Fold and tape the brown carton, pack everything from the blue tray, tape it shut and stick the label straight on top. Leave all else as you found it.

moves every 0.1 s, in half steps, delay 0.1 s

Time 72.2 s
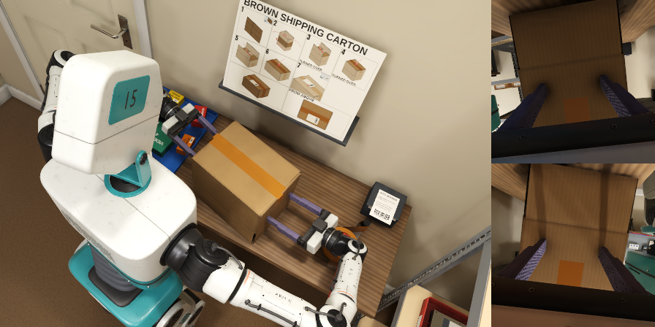C558 R553789390426524563435501424101e568739290 L498789438574525438565499576101e385733469

R485456509539500477500 L495456481528502466500
R484464507551498472500 L494466479538504456500
R482472509559496468500 L492474481544506448500
R482484509563494464500 L492486481549506447500
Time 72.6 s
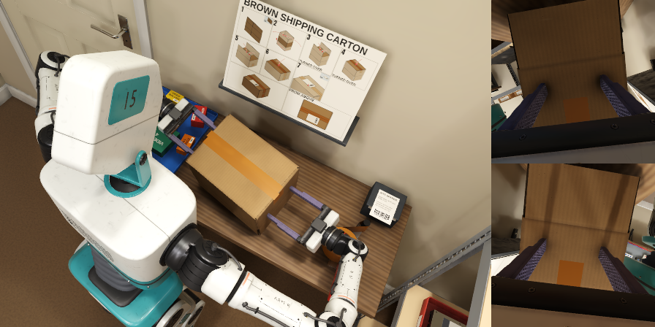C558 R552781390428519567440531427101e566737285 L497781437580519443560469573101e377734467

R482492509564492462500 L492496478551508446500
R484504510567490462500e505522519 L494506479554510446500
R484514510567488462500 L494518482556510447500
R484518513566486461500 L495524483556510450500
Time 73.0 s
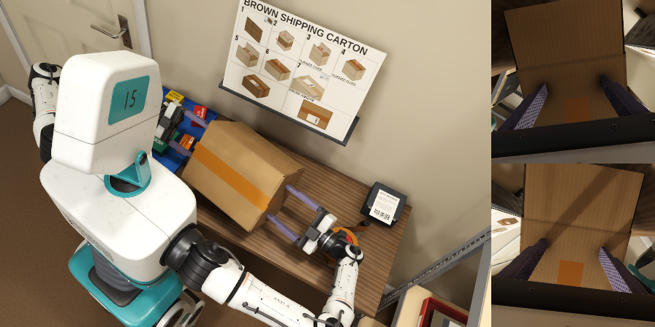C558 R550780390428508568461577449100e566739286 L494779436583507445539423551101e371742463

R484518513564486459500 L494524485559512453500e513530497
R484518513564486459500 L496522486561512454500e516522500
R486516511562486458500 L499522489561510457500
R487510513562486458500 L499518492562510458500
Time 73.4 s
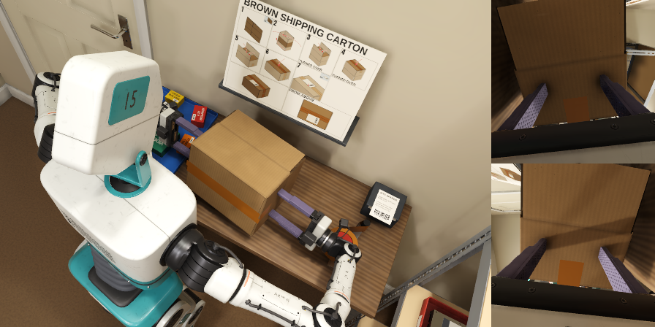C558 R549785391421501562494599490100e567748293 L492784434581499441506401510101e372749461

R487508513561484457500 L498516493566510461500
R489506514559484455500 L498512493566508463500
R490506515561484454500 L501512496566508463500
R490510515559484453500 L503516497567506465500
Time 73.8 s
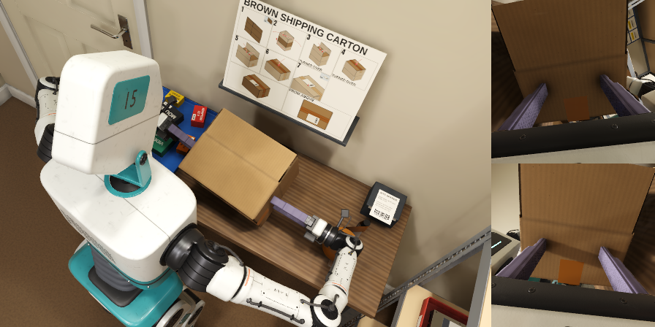C558 R548788393416504554526590534100e567753300 L490787435577502437474410465101e373752460

R490512515559486453500e503504518 L504520498568504467500e496492502
R491518514558488451500 L504524498569504469500
R491522514556490450500 L507526501568504470500
R493528512552492455500 L510532503563502474500
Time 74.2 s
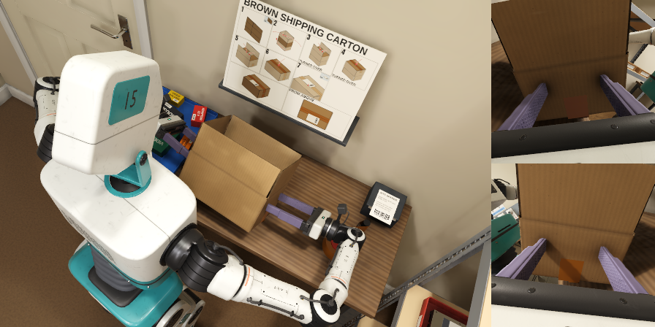C558 R549791395415514550549553569100e567754303 L489791435576512437451448430101e371752460

R492534509547494458500 L512536502556500476500
R491536508538496466500 L513536500546500481500
R492534506529496474500 L511536499534498487500
R491532505516496487500 L511530496518498491500
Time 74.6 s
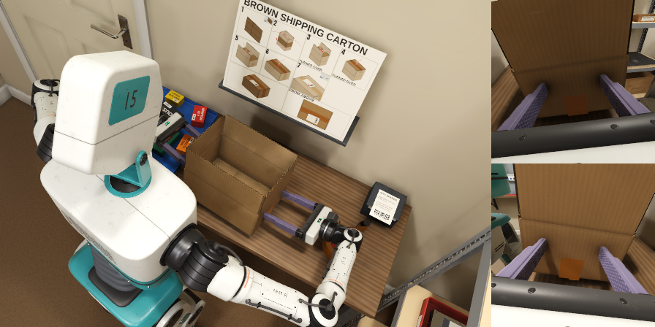C558 R550799396419523554557509581100e566756301 L489799437578523442443491419101e370754458

R488526506 L508524496505498497500
R486518504 L507518495
R487512503 L507512495
R495506496 L501504498
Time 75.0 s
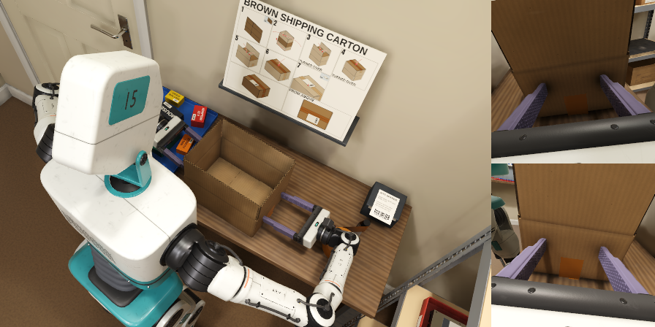C558 R550804397421525556557500582100e565758302 L490805437579524444443500418101e370756457

R505502491 L492502506
R524500481500498500500 L474500520
R540500473 L460500527
R528500481 L471500520
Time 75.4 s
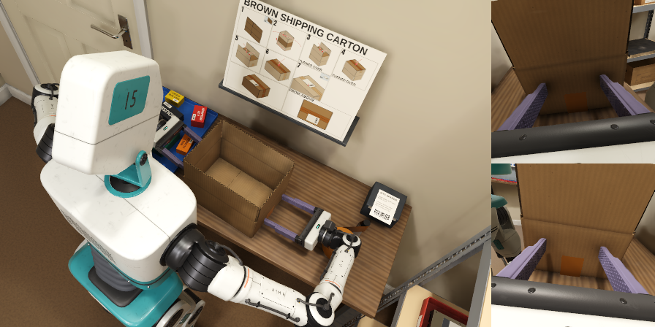C558 R552805394420524555557500582100e565759302 L487805439580524445443500418100e368756456

R509500495
hold
hold
L474474520507500511522
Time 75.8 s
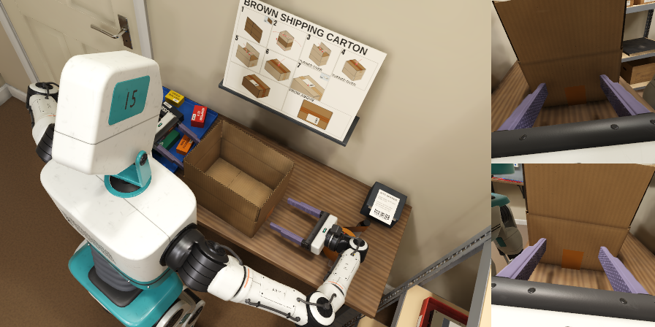C558 R556805392420524555556500583100e565759303 L483805441580524445443500418100e366755456

L446450544515500523500
L424450562523498535500
L411466572530500545500
L404480577534500553500
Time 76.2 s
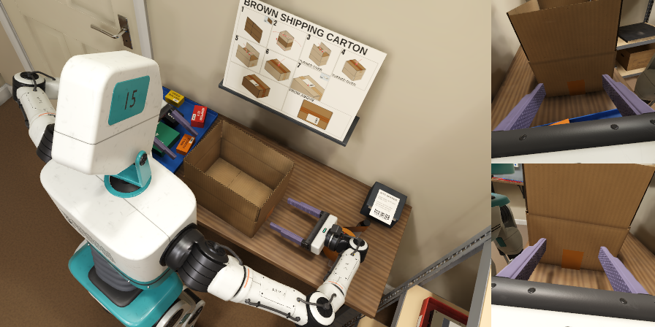C558 R556805392420524555556500583100e565759303 L473797450575542449444500417119e358741456

L404492577537498559500
L407508576540498561500
L415522573539500563500
L435538555536500557500
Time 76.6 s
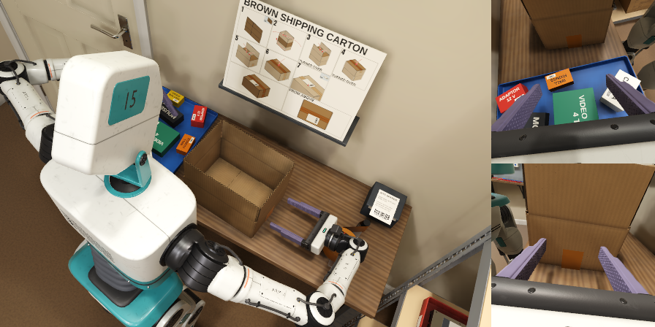C558 R556805392420524555556500583100e565759303 L452795467549581468445500416122e353731454

L456546539531498548500e535504526
L479532519520500529500
L495510506
hold
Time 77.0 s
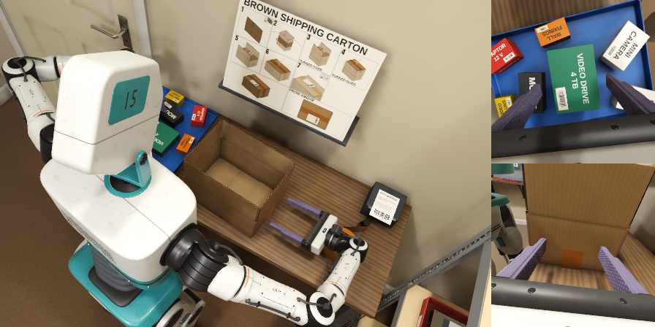C558 R556805392420524555556500583100e565758303 L442803476518598489446501416122e359731458

hold
L501524498
L504546498
L504554498
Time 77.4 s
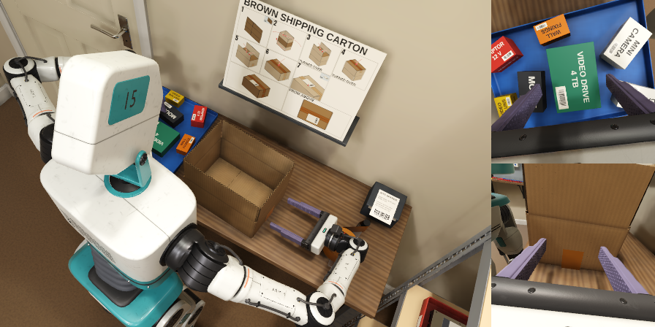C558 R556805392420524555556500583100e565758303 L442805476518598489445501416122e359732458

L503552500
L503546500
L500540500
L498538499
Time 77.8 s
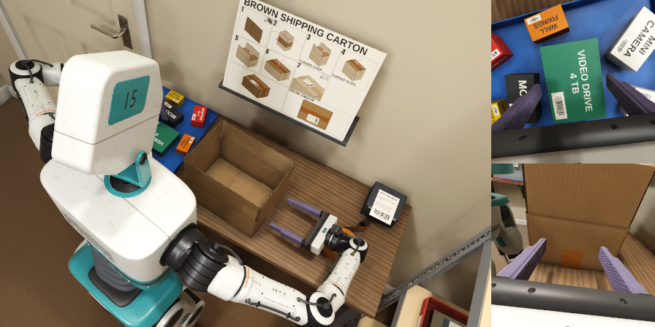C558 R556805392420524555556500583100e565758303 L443816476518598489445500416122e361735459

L500534500
L500520500
L500506500
hold
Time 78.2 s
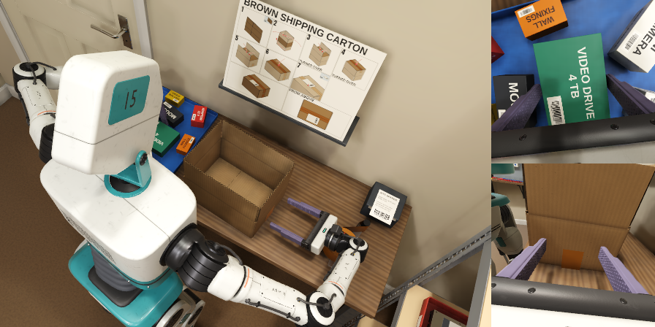C558 R556805392420524555556500583100e565758303 L443823476518598489445500416122e362737459

hold
L500500500500500500460
L500500500500500500460
L500500500500500500460
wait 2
L502500501500500500490
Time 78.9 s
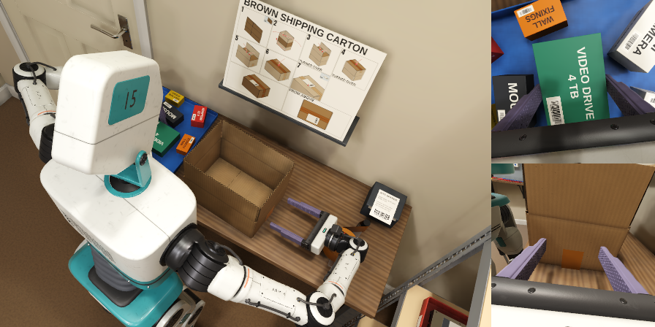C558 R556805392420524555556500583100e565758303 L443823476518598489445500416112e362737459

L499484502500498500490
L495456503500496500490
L489426507502494501500
L480404509503492503500
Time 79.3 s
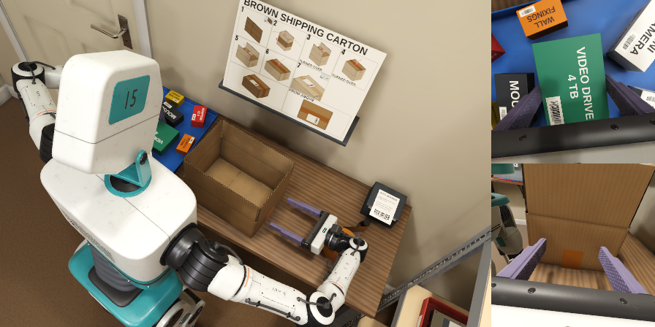C558 R556805392420524555556500583100e565758303 L442820476517598489446500416112e361736459

L486392501503490503500
L508382484502490501500
L536380465
L563386451498500499500e542482531
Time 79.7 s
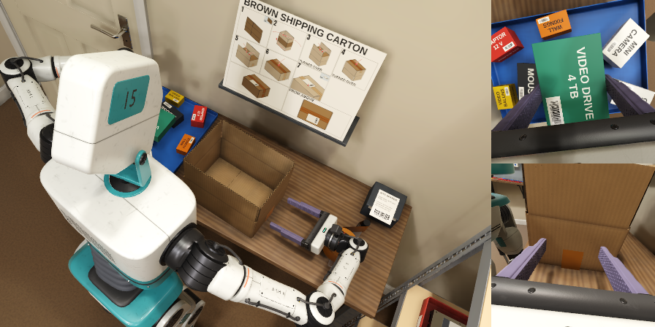C558 R556805392420524555556500583100e565758303 L440797476516598492453501412112e358730457

L581398442498504496500e565484540
L589406438498508496500e584480545
L593412434498508496500
L597418432498508496500
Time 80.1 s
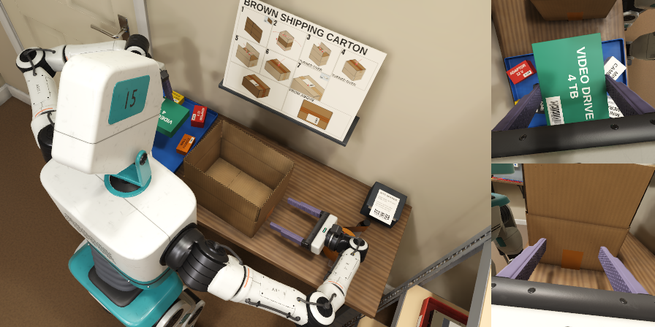C558 R556805392420524555556500583100e565759303 L456775463517598491451501413112e372727465

L599426429
L603436427501506496500
L607450422
L608466418
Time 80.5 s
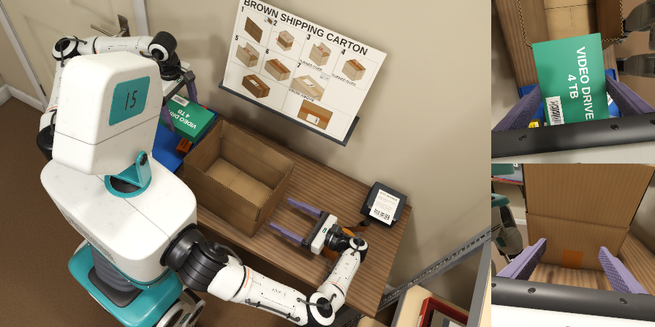C558 R556805392420524555556500583100e565759303 L478759448518598490447501415112e397720471

L611480417498502499500
L611490417
L600514424498502499500
L585542437498502499500
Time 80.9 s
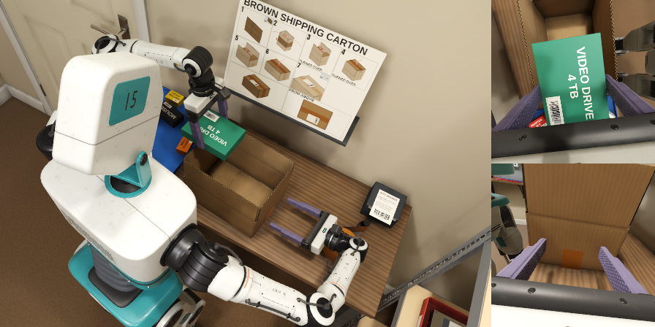C558 R556805392420524555556500583100e565759303 L502754429517598490445501416112e427714467

L556544460
L523522485498500499500
L503502500
hold
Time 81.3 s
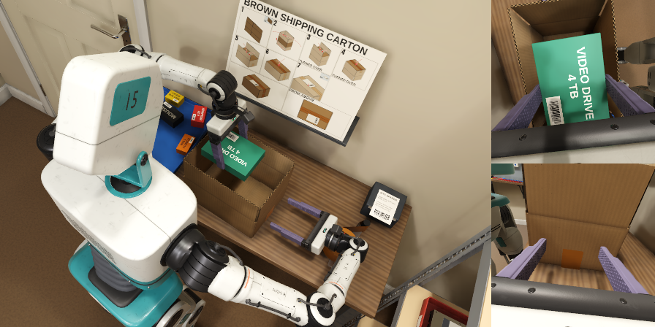C558 R556805392420524555556500583100e565759303 L514762419517598489445500417112e440717462

hold
L500496500
L500504500
L500544500e492520506
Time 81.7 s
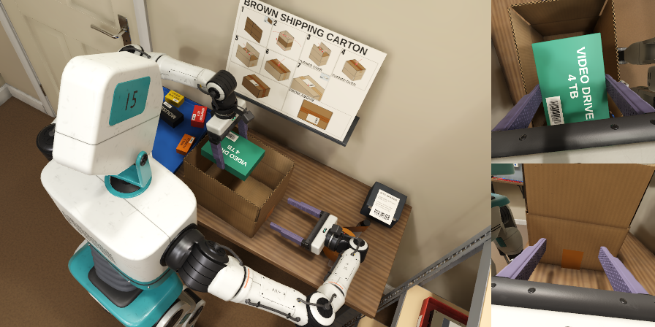C558 R556805392420524555556500583100e565759303 L514762419517598489445500417112e439717462

L499590502e491542508
L499610502e491552508
L500610500
L498608499
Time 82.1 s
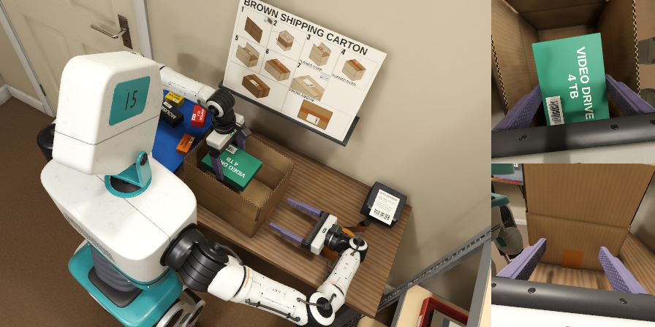C558 R556805392420524555556500583100e565759303 L515783419517598489445500417112e438725463

L497608500
L499608502
L500604500
L498586499
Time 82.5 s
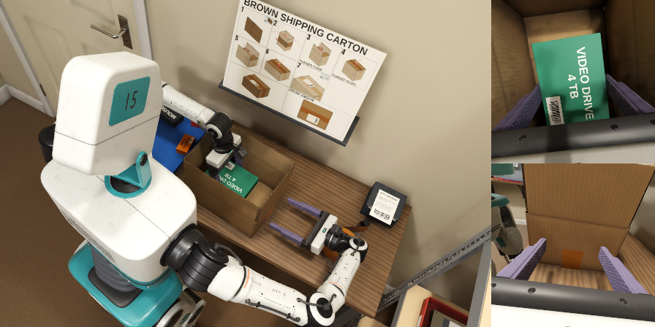C558 R556805392420524555556500583100e565759302 L514808420517598489445500417112e436738463

L498564499
L500538500
L500520500
L500506500
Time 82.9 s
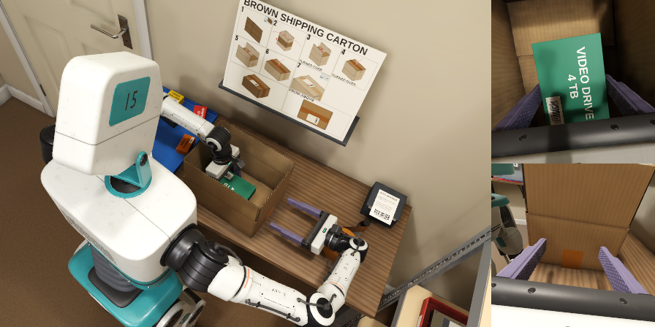C558 R556805392420524555556500583100e565759302 L514821420517598489445500417112e436746461

hold
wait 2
L500498500500500500510
hold
hold
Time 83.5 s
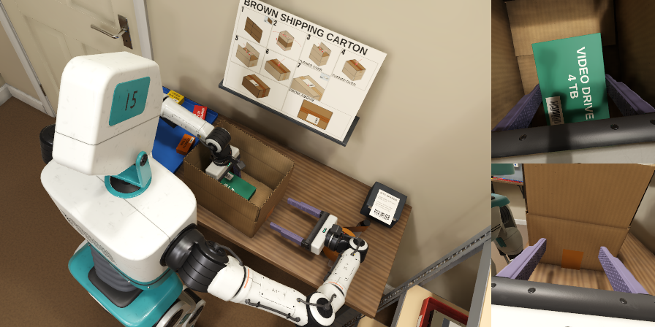C558 R556805392420524555556500583100e565759302 L514822419517598489445500417112e436747461

hold
L497500500
hold
L498496499
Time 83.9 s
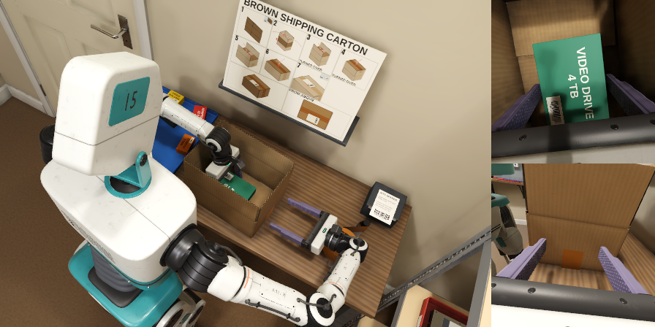C558 R556805392420524555556500583100e565759303 L514822420518598489445500417122e436746461

L500464500
L500424500
L500388500
L500366500
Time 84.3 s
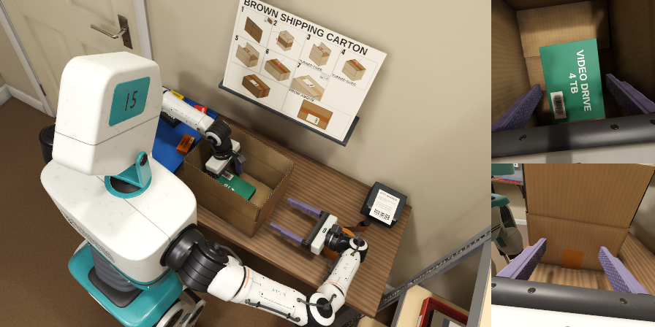C558 R556805392420524555556500583100e565759303 L514810419518598489445500417122e436742462

L500356500
L501356498
L501358498
L493362502500502500500
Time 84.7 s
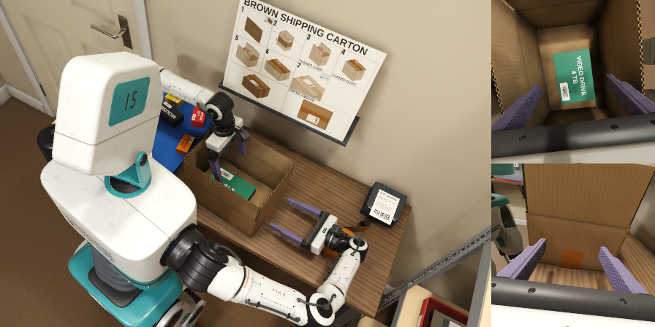C558 R556805392420524555556500583100e565759303 L514779419518598489445500417122e437727464

L453384513498508499500
L409414529495512496500
L378454542494516495500
L363486545494520495500
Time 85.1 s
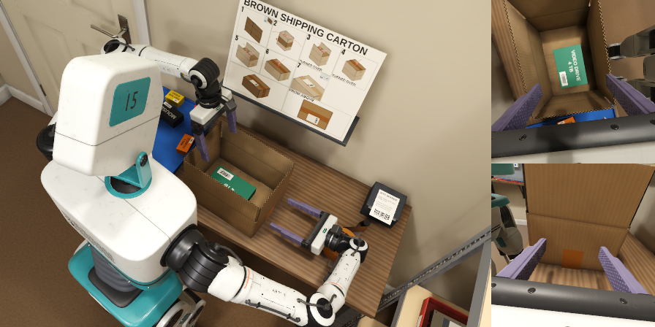C558 R556805392420524555556500583100e565759303 L501755424520597486439501420122e429716467

L357508546494522495500
L357520546494520495500e329534501
L357534546493518497500
L358546545493516497500
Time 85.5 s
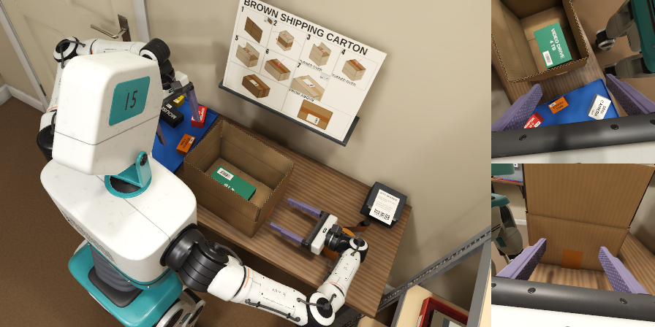C558 R556805392420524555556500583100e565759303 L470757434523595479428501430122e394722471

L362556543494514498500
L365562542496512499500
L368568542497510500500
L371574542499508502500
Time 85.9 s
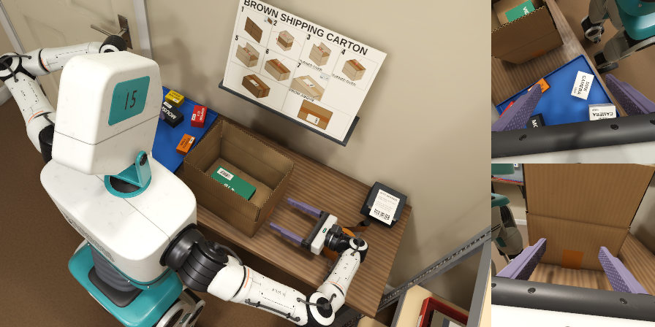C558 R556805392420524555556500583100e565759303 L440769444523593473422501438122e356727456

L376580541499506502500
L387588537499506502500
L415594529499504502500
L444590519e490494481
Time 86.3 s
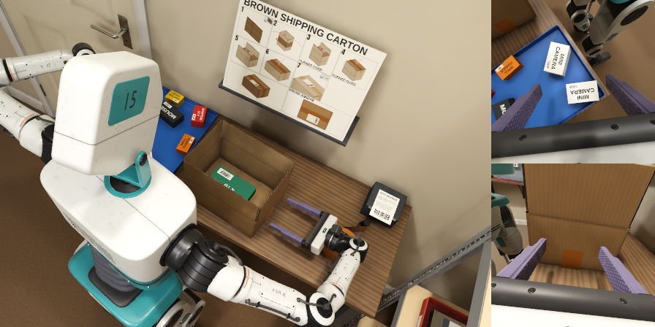C558 R556805392420524555556500583100e565759303 L415788453522593470419500441122e337718435

L471556510502502501500
L492518504
hold
hold
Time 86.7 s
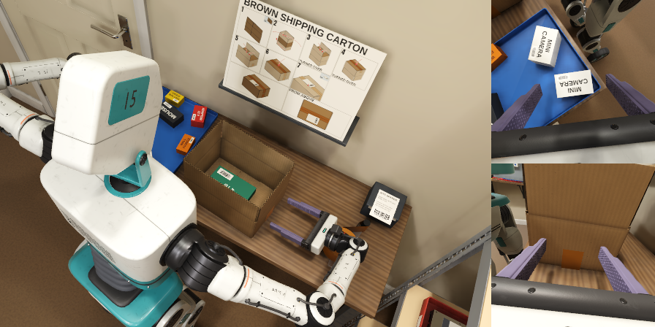C558 R556805392420524555556500583100e565759303 L409798455522593469418500442122e336717432

hold
hold
L502516501500500500486
L503530500
L501536498
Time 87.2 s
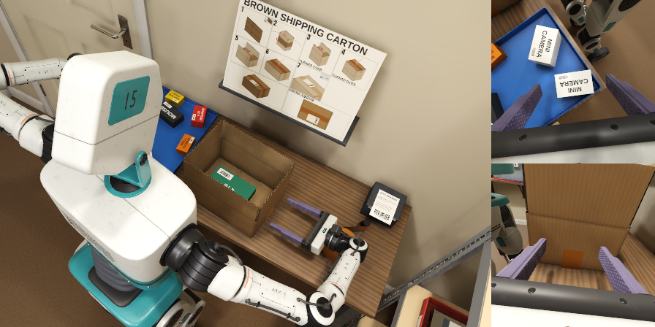C558 R556805392420524555556500583100e565759303 L410799455522593470418500442122e336718433

L501534498
L501534498
L501536498
L502536501
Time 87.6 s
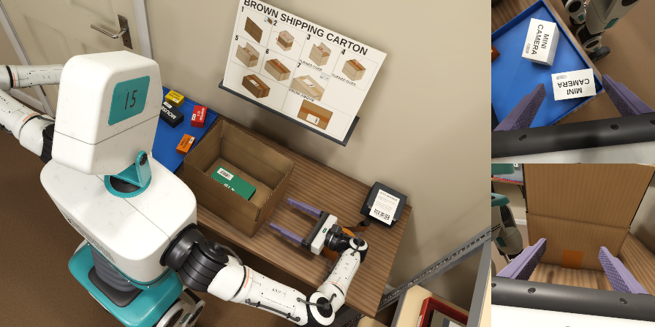C558 R556805392420524555556500583100e565759303 L410807455522593470418500442108e337719435

L500538500
L499538502
L500536500
L500522500
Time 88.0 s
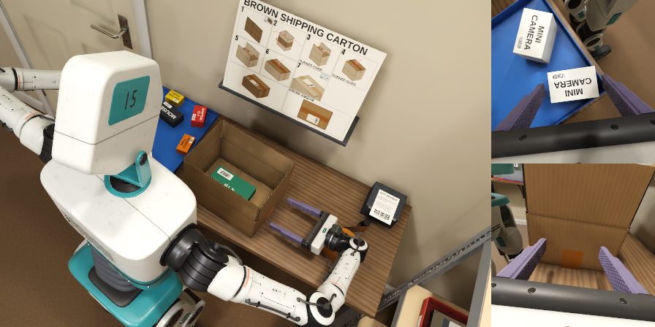C558 R556805392420524555556500583100e565759303 L410815455522593469418500442108e339720438

hold
hold
hold
L500500500500500500460
L500500500500500500460
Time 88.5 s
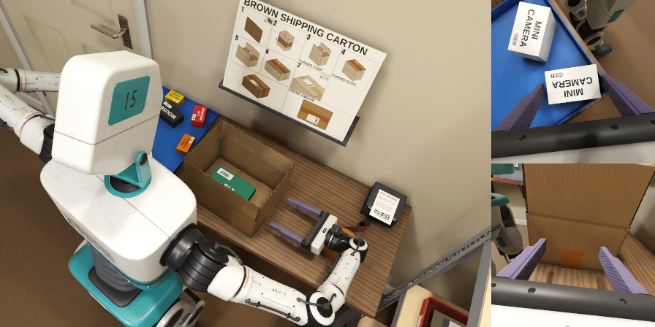C558 R556805392420524555556500583100e565759303 L410818455522593470418500442108e339721439

L500500500500500500460
L500500500500500500460
L500500500500500500490
L500500500500500500490
L500484500500500500490
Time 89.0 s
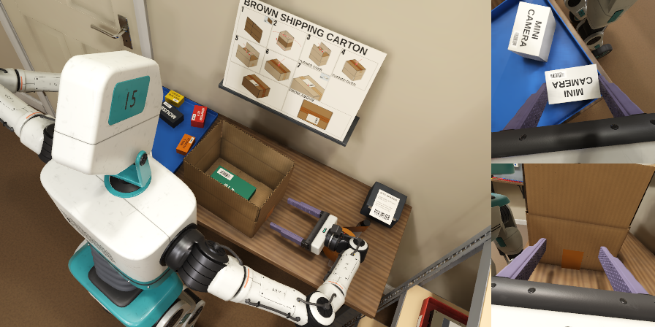C558 R556805392420524555556500583100e565759303 L410818455522593470418500442090e339721439

L500454500
L504422498
L511404496
L526390490
